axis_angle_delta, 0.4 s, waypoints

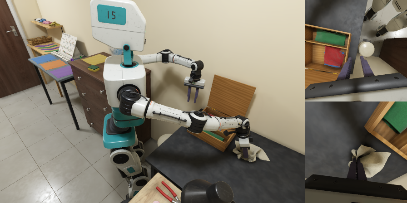R 702 -337 29, 32 -15 -94, 46 89 1, 3. L 484 44 193, 0 0 -100, -84 54 0, 34. Base. Camera 43 -888 883, 14 81 -58, 98 -17 0

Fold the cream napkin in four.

right position: -2.5 -2.5 0.5; rotation: 0.55 0.80 -0.24 5.1; gripper: 0.3
left position: 0.0 0.0 0.0
base: 0.0 0.0 0.0
